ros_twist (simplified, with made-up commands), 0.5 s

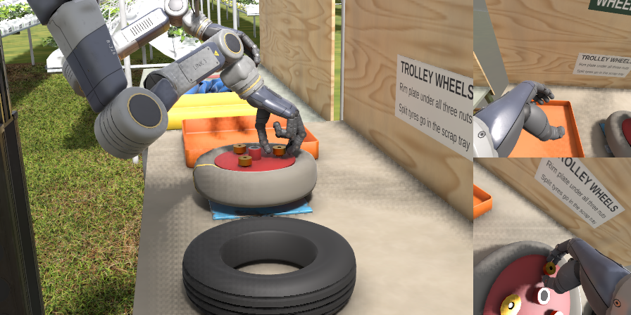R 493 -71 112, 0 2 -100, 100 -6 0, 29, tips 15 25 124, 24 68 125, 7 69 125, -10 40 65, -21 39 59. L 462 295 240, 23 -64 -73, -96 -28 -6, 63, tips 15 -8 124, 21 -86 125, 4 -86 125, -12 -87 122, -28 -89 109. Base. Camera 285 -1258 457, 9 95 -29, 99 -11 -3

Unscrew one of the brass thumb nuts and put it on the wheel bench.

right_twist: {linear: {x: -0.001, y: 0.001, z: -0.002}, angular: {x: -0.01, y: 0.01, z: -0.35}}
right_gripper: {position: 0.025}
right_thumb: {thumb_x: 0.001, thumb_y: 0.010, thumb_z: -0.003}
right_index: {index_x: -0.001, index_y: -0.003, index_z: -0.001}
right_middle: {middle_x: -0.001, middle_y: -0.005, middle_z: -0.001}
right_ring: {ring_x: 0.000, ring_y: 0.000, ring_z: 0.002}
right_little: {little_x: -0.001, little_y: 0.000, little_z: 0.003}
left_twist: {linear: {x: 0.001, y: 0.001, z: -0.001}, angular: {x: 0.00, y: 0.00, z: 0.00}}
left_gripper: {position: 0.064}
left_thumb: {thumb_x: 0.000, thumb_y: 0.000, thumb_z: 0.000}
left_index: {index_x: 0.000, index_y: 0.000, index_z: 0.000}
left_middle: {middle_x: 0.000, middle_y: 0.000, middle_z: 0.000}
left_ring: {ring_x: 0.000, ring_y: 0.000, ring_z: 0.000}
left_little: {little_x: 0.000, little_y: 0.000, little_z: 0.000}
cmd_vel: {linear: {x: 0.000, y: 0.000}, angular: {z: 0.000}}
